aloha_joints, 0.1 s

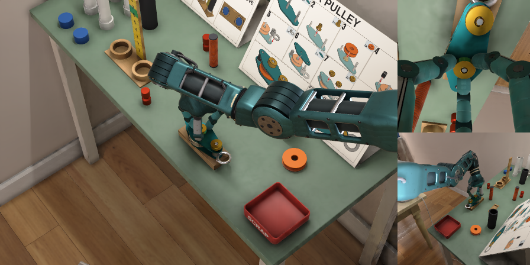R joints -14 56 35 -34 -113 -61, 602 73 65, 0 0 -100, 37 93 0, 23, tips 0 -19 152, 18 10 152, -17 10 152. Torso joints 615. Base. Camera -105 724 1316, 45 -41 -80, -70 -71 -3
[-0.247, 0.977, 0.608, -0.597, -1.970, -1.070, 0.15, 0.000, -0.019, 0.152, 0.018, 0.010, 0.152, -0.017, 0.010, 0.152, 0.615, 0.000, 0.000, 0.000]

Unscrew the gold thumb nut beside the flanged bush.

[-0.252, 0.942, 0.683, -0.632, -1.956, -1.166, 0.05, 0.000, -0.014, 0.149, 0.008, 0.004, 0.147, -0.009, 0.005, 0.147, 0.615, 0.000, 0.000, 0.000]
